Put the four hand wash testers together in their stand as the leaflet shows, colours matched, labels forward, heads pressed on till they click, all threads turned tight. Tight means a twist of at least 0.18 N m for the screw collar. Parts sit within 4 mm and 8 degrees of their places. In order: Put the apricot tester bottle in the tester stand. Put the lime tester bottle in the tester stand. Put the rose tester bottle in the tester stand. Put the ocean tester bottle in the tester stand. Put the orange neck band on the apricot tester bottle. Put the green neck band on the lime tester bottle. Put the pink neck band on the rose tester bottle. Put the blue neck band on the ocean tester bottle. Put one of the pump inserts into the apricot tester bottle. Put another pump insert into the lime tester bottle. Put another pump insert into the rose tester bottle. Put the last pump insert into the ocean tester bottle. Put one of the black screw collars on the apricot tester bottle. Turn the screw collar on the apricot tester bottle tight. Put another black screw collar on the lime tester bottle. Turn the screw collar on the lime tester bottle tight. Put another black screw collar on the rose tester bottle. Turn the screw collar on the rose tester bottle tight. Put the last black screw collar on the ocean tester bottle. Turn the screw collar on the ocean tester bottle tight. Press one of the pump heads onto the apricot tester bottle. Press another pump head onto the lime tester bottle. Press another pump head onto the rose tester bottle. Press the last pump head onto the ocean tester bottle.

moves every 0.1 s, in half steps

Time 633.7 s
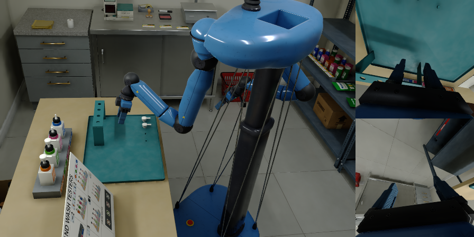C536 R582772673461585535433500426094e667703605 L445759603475597494523500403048e522740576

L591528583499506496500
L587528585501508496500
L582528580503510495500
L572528570503510495500
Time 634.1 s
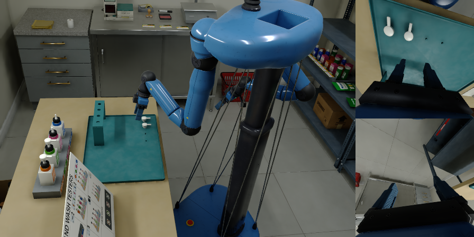C536 R582772673461585535433500426094e667703605 L462764619477597494519499402048e531741574

L554534551504508497500
L535542534504506497500
L517538517
L505526503
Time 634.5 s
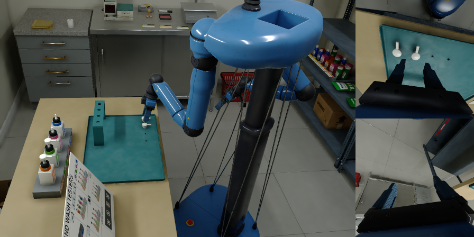C536 R582772673461585535433500426094e667703605 L472772629478598497514500401048e533741572

L500516498
L498508500
hold
hold
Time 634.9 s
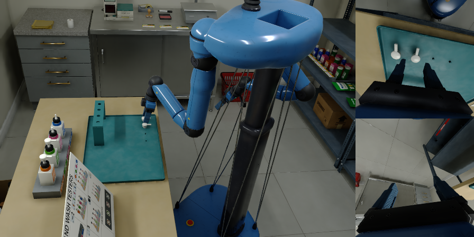C536 R582772673461585535433500426094e667703605 L472775629478598498514501401048e534741571

hold
L498512498
L498526498
L496534499500502498500
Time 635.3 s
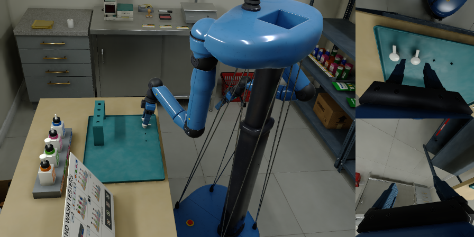C536 R582772673461585535433500426094e667703605 L472779628479598498513500401048e534741571

L496536499
L496530499
L498524498
L500516498
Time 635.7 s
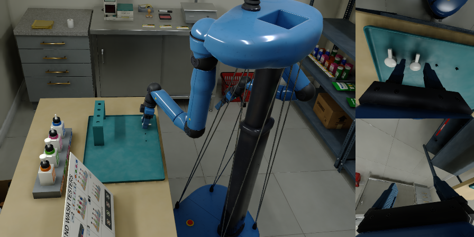C536 R582772673461585535433500426094e667703605 L471785628479598497513500401048e535741570

L500510500
hold
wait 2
L500500500500500500460
L500500498500500500460
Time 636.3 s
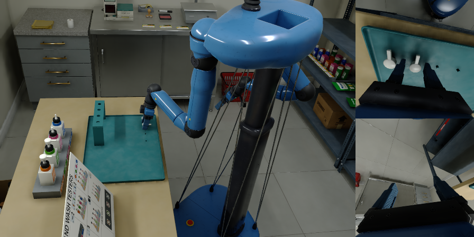C536 R582772673461585535433500426094e667703605 L471786628479598498513500401048e535741570

L500500498500500500460
hold
L500498500500500500460
hold
